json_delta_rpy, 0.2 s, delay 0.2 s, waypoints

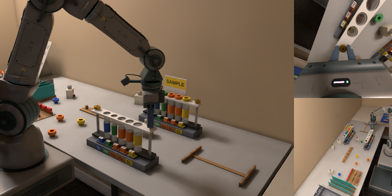R 375 -292 173, 0 0 -100, 81 58 1, 25. Base. Camera -361 -819 582, 76 56 -33, 60 -80 2

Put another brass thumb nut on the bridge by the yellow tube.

{"arm": {"position": {"x": -0.1, "y": -0.2, "z": -3.0}, "grip": 0.13}}
